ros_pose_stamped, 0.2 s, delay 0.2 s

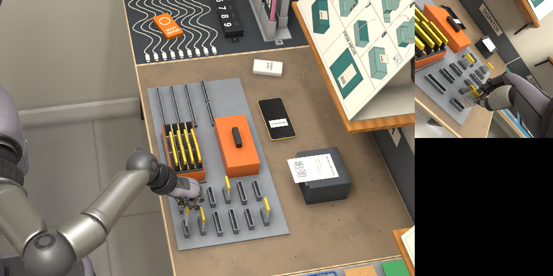R 480 -184 118, 0 0 -100, 100 -1 0, 2, tips 12 33 104, 20 48 105, 5 47 105, -9 34 51. Base. Camera 309 -1100 1433, 15 64 -76, 98 -20 3
pose: {position: {x: 0.4802, y: -0.1844, z: 0.1176}, orientation: {x: 0.709, y: 0.705, z: 0.002, w: 0.001}}
gripper: {position: 0.0020}
thumb: {thumb_x: 0.0125, thumb_y: 0.0330, thumb_z: 0.1045}
index: {index_x: 0.0197, index_y: 0.0478, index_z: 0.1052}
middle: {middle_x: 0.0049, middle_y: 0.0473, middle_z: 0.1048}
ring: {ring_x: -0.0087, ring_y: 0.0336, ring_z: 0.0511}
base: {forward: 0.0000, left: 0.0000, turn_left: 0.000}

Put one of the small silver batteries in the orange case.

pose: {position: {x: 0.4803, y: -0.0974, z: 0.1689}, orientation: {x: 0.709, y: 0.705, z: 0.007, w: 0.009}}
gripper: {position: 0.0000}
thumb: {thumb_x: 0.0134, thumb_y: 0.0420, thumb_z: 0.1016}
index: {index_x: 0.0190, index_y: 0.0437, index_z: 0.1039}
middle: {middle_x: 0.0046, middle_y: 0.0426, middle_z: 0.1029}
ring: {ring_x: -0.0087, ring_y: 0.0346, ring_z: 0.0487}
base: {forward: 0.0000, left: 0.0002, turn_left: 0.000}
